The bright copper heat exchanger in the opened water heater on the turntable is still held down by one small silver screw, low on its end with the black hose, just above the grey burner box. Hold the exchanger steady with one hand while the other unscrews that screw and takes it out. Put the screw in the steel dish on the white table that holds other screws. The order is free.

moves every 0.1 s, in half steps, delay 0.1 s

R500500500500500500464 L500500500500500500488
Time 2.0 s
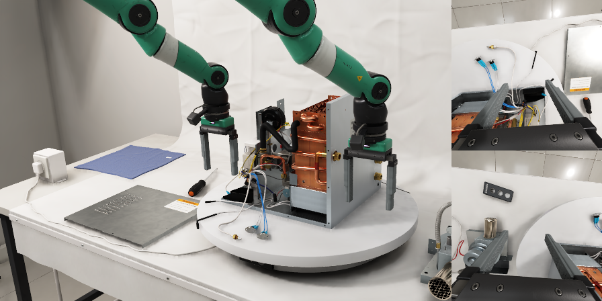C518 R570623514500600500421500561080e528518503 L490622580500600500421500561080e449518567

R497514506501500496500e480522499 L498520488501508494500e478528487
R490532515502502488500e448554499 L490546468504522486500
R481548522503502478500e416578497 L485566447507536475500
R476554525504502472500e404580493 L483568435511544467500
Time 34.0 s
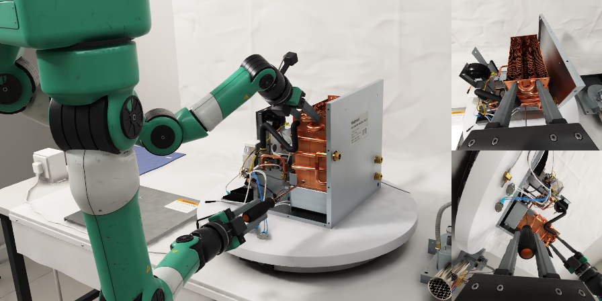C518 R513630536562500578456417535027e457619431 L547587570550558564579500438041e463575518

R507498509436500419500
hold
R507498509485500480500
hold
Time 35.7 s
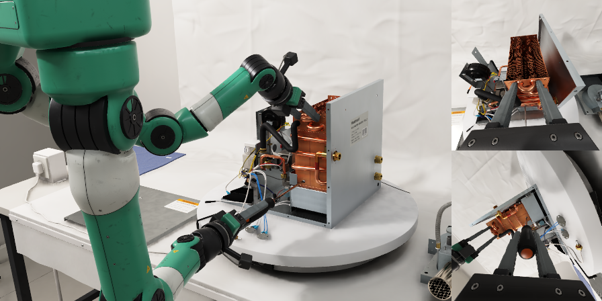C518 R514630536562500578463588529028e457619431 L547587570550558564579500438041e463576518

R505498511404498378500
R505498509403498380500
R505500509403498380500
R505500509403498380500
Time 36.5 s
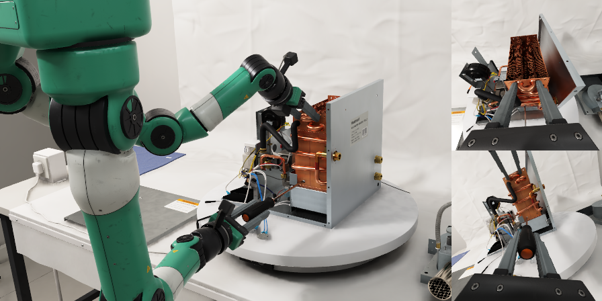C518 R513630536562499579573538443028e457619431 L547587570550558564579500438041e463576518

R507500507403500380500
R507500507403500380500
R507498507404500378500
R505498507404500378500
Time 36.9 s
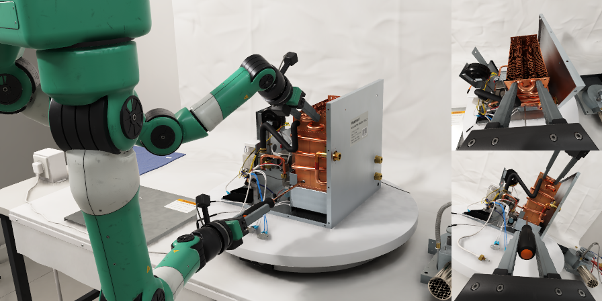C518 R514630536562500579574467442029e457619431 L547587570550558564579500438041e463576518

R505498509404500378500
R505498509409500385500
R505500509433500414500
hold
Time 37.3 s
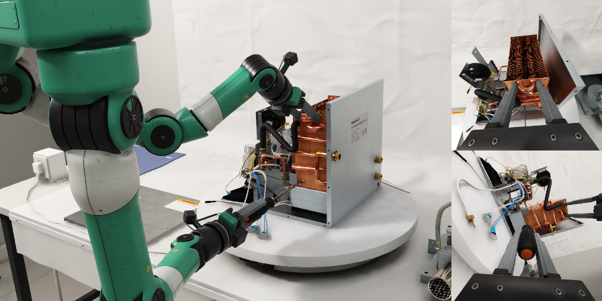C518 R514630536562500578524405481028e457619431 L547587570550558564579500438041e463576518

hold
hold
hold
R500498500
R495498493502500502500
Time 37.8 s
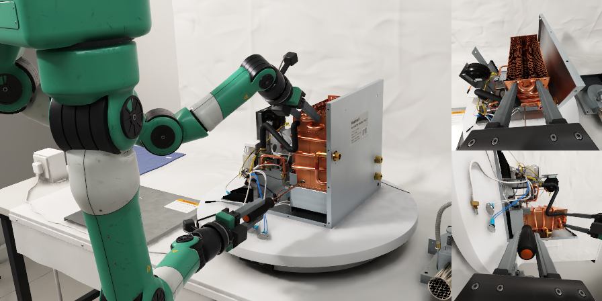C518 R514630536562500578511401491028e457619431 L547587570550558564579500438041e463576518

R493500491526500534500
R493500493555500570500
R496500497579500600500
R500498500590500611500
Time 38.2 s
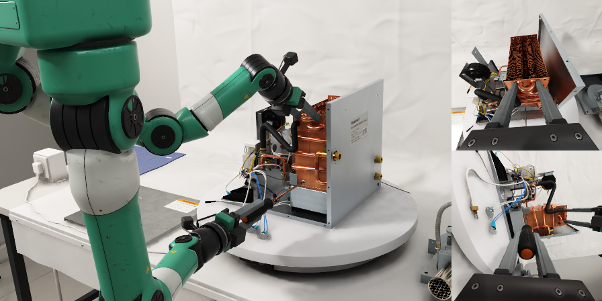C518 R513631535562500578525405481027e457620429 L547587570550558564579500438041e463576518

R502498500591500615500
R502498500591500615500
R502498500593500616500
R500500502593500616500
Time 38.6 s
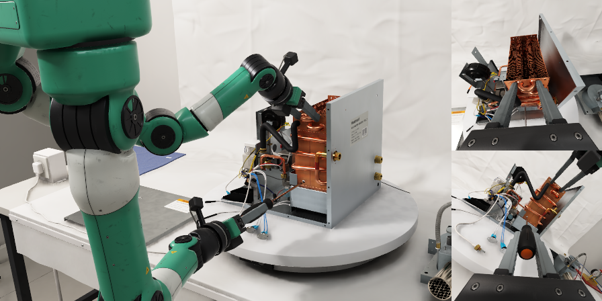C518 R513630535562500578567448447027e457620429 L547587570550558564579500438041e463576518

R500500502593500618500
R500500502593500618500
R500498500593500618500
R500500500593500618500
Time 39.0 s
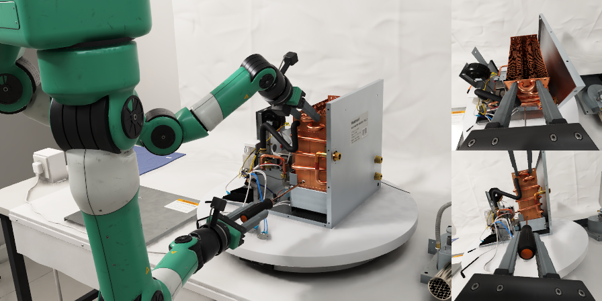C518 R513630535562500579573538443027e457620429 L547587570550558564579500438041e463576518

R500500500591500615500
R502500500591500617500
R502498500591500617500
R502498500593500618500
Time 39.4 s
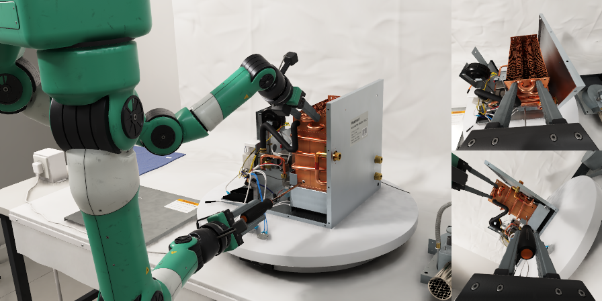C518 R512630535562500579527594478027e457620429 L547587570550558564579500438041e463576518

R500500502593500618500
R500500502593500616500
R500500502593500618500
R502500500591500617500
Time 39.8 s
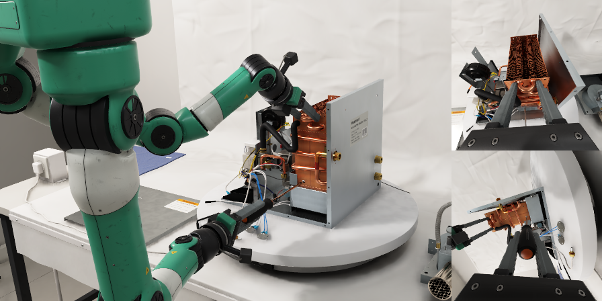C518 R513630535562500579463589529027e457620429 L547587570550558564579500438041e463576518

R502500500591500617500
R502500500591500617500
R500498500593500618500
R500498502593500618500
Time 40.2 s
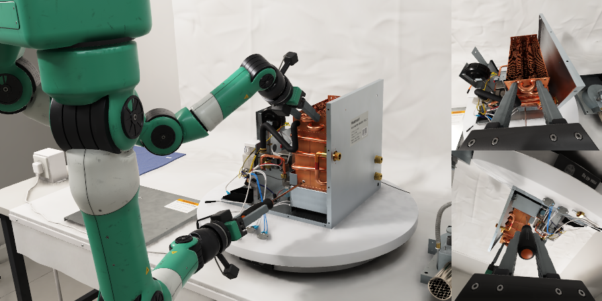C518 R513630535562500579424526560027e457620429 L547587570550558564579500438041e463576518

R500498502593500616500
R500500502591500615500
R500500500593500616500
R502500500588500611500
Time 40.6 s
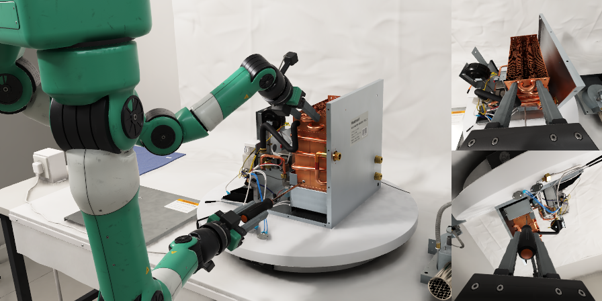C518 R513630535562500579434446552027e457620429 L547587570550558564579500438041e463576518

R504500503564500581500
R505500507536500545500
R507498509
R505500509498500498500
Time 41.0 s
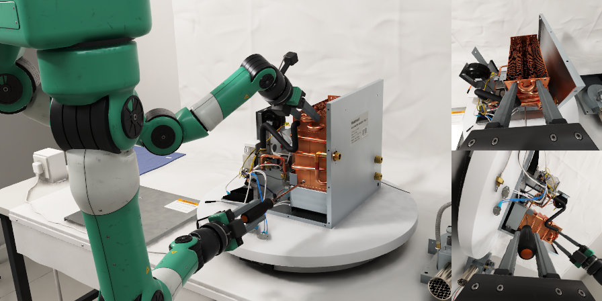C518 R513630535562500578471407523027e457619430 L547587570550558564579500438041e463576518

R505500505472500466500
R502500502443500430500
R502498502421500400500
R502500502411500387500
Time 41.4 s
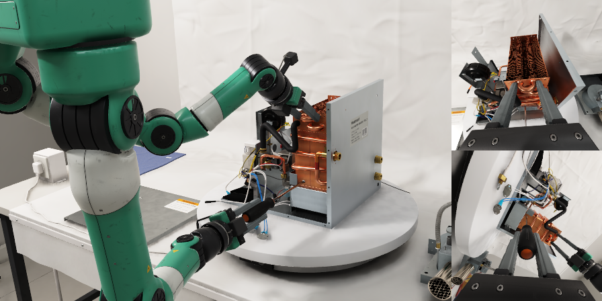C518 R514630536562500579461413531027e457619431 L547587570550558564579500438041e463576518

R502500502409500385500
R502500502407500382500
R502500502407500382500
R502500502407500382500
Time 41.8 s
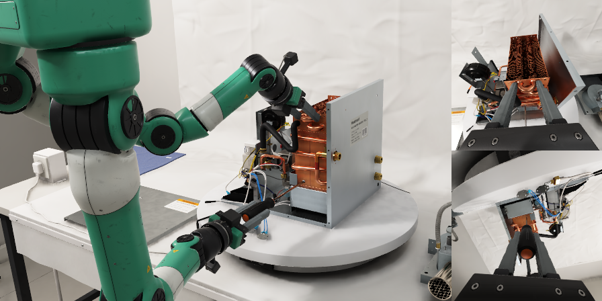C518 R514630536562500579424476560027e457619431 L547587570550558564579500438041e463576518

R502500502407500382500
R500500502407500382500
R500500502407500382500
R500500502407500382500
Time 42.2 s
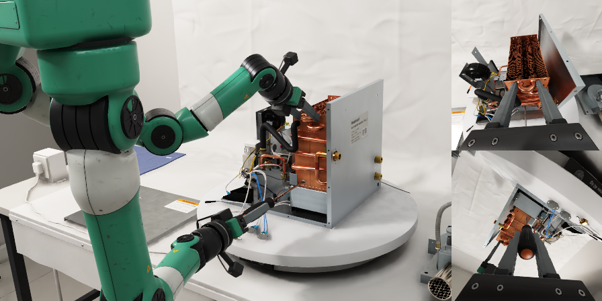C518 R514630536562500579435556551027e457619431 L547587570550558564579500438041e463576518

R502498502407500382500
R502498502407500382500
R502498502407500382500
R502500502407498382500
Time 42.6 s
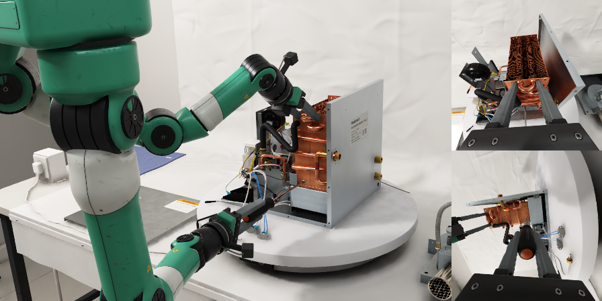C518 R514630536562500578488599509027e457619431 L547587570550558564579500438041e463576518

R502500502407498382500
R502500502407500382500
R500500502407500382500
R500500502407500382500
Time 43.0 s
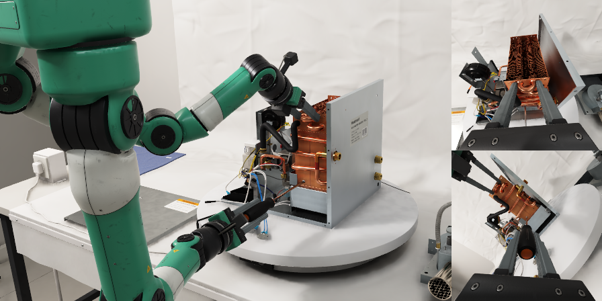C518 R514630536562500579550577461027e457619431 L547587570550558564579500438041e463576518

R502500502407500384500
R502500502407500384500
R502500502407500382500
R502500500407498382500
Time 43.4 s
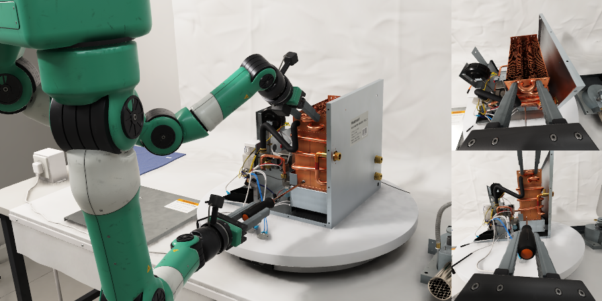C518 R514630536562500578578505438027e457619431 L547587570550558564579500438041e463576518

R502500500407498382500
R502500500407500382500
R500500502407500382500
R500500502412500389500
